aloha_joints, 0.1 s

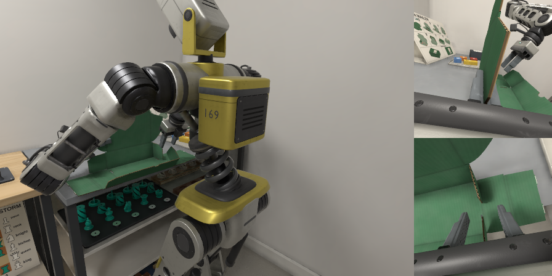R joints 98 33 -120 137 -134 79 116, 359 -112 894, 50 -2 -87, -3 -100 0, 52. L joints 34 33 -40 66 -36 77 -104, 474 101 923, -4 -99 11, -100 3 -5, 2. Torso joints 411. Base. Camera -428 494 1217, 65 -71 -29, -73 -68 3
[0.596, 0.568, -0.700, 1.145, -0.630, 1.352, -1.812, 0.02, 1.703, 0.568, -2.095, 2.390, -2.337, 1.385, 2.022, 0.47, 0.411, 0.000, 0.000, 0.000]

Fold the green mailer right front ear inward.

[0.599, 0.576, -0.706, 1.156, -0.645, 1.337, -1.805, 0.00, 1.703, 0.567, -2.093, 2.387, -2.335, 1.383, 2.020, 0.60, 0.411, 0.000, 0.000, 0.000]
